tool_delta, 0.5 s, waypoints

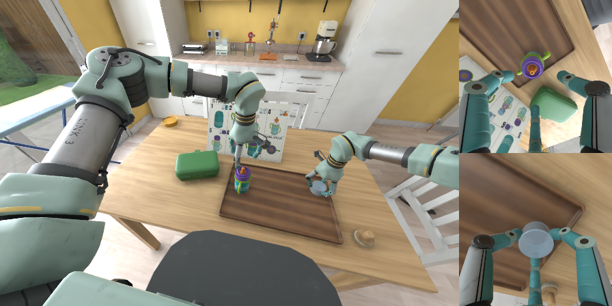R 391 569 385, 1 100 0, 95 -1 -30, 49, tips 0 -32 146, 28 18 146, -28 16 146. L 46 397 401, 0 100 0, -36 0 -93, 80, tips 0 48 147, 42 -24 147, -41 -24 147. Base. Camera 612, 0 69 73, 100 0 0

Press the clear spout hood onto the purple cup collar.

R477414422500500500485t500530487i466475479m534482481 L382552498500500500501t500500500i500500500m500500500 B500500500
